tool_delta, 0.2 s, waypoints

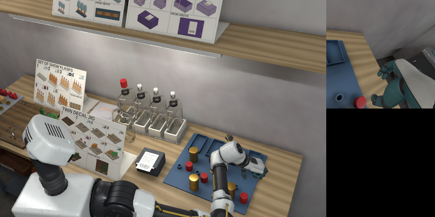R 297 1159 876, 1 100 -1, 99 -1 13, 47, tips 15 16 124, 24 78 125, 6 78 125, -10 40 66, -21 39 60. Base. Camera 1328, -5 65 76, 100 8 0

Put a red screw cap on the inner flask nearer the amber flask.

R490478545501501483501t500500500i500500500r500500500l501500500 B500499499
